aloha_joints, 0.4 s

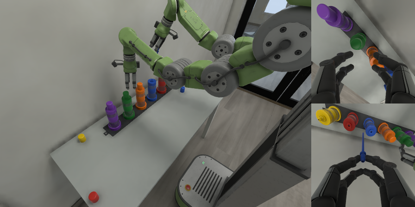R joints -11 18 48 59 138 126 41, 666 -79 1127, 39 11 -91, -27 96 0, 5, tips 19 -10 146, 18 11 145, -18 5 144, -18 -6 144. L joints -6 36 20 51 129 133 -89, 642 152 995, 1 4 -100, 71 -70 -2, 48, tips 18 32 146, 18 -32 147, -18 -31 147, -18 31 147. Torso joints 818. Base. Camera 97 611 1507, 45 -57 -69, -77 -64 2
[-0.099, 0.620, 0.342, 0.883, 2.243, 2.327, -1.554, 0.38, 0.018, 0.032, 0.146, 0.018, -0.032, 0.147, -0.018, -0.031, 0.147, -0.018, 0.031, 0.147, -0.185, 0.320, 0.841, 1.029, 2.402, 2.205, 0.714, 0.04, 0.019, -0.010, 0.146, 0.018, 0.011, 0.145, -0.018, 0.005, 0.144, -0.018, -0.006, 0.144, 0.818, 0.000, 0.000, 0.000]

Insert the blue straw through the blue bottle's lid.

[-0.098, 0.620, 0.341, 0.883, 2.244, 2.326, -1.554, 0.38, 0.018, 0.032, 0.146, 0.018, -0.032, 0.147, -0.018, -0.032, 0.146, -0.018, 0.031, 0.147, -0.229, 0.349, 0.811, 1.006, 2.385, 2.186, 0.756, 0.00, 0.019, 0.005, 0.139, 0.018, -0.011, 0.134, -0.018, -0.013, 0.134, -0.018, 0.012, 0.134, 0.818, 0.000, 0.000, 0.000]
